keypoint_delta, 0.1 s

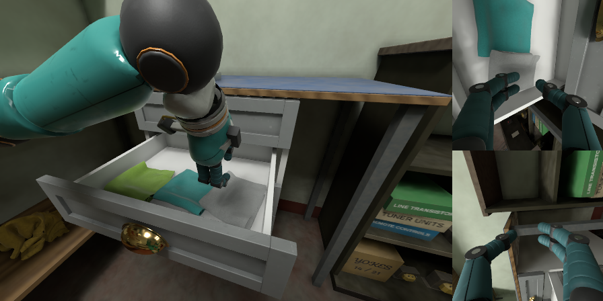R 432 130 170, 25 7 96, -2 100 -7, 34, tips 0 -26 145, 12 25 146, -12 25 146. L -4 182 273, 15 83 54, 33 -56 76, 25, tips 0 22 145, 12 -21 147, -12 -21 146. Base. Head 17 29. Camera 875, 0 48 88, 100 0 0

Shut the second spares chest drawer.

R500500500500496501499505500t500500500i500500500m500500500 L482505502511476520504490522i500499500m500499500 B500500500
